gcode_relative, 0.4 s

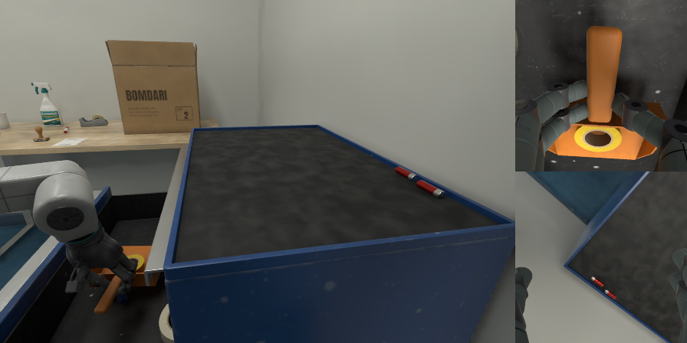R 577 -63 1260, 0 0 -100, 0 100 0, 126, tips 0 -75 146, 12 74 147, -12 74 147. L 443 425 728, 22 14 -97, -59 80 -2, 17, tips 0 17 145, 12 -18 146, -12 -18 146. Camera 262 -63 1159, 77 52 -37, 56 -83 1

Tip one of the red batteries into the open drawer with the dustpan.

T2 G91 G1 X1.5 Y1.3 Z1.8 A-0.7 B1.1 C0.0 S2.6
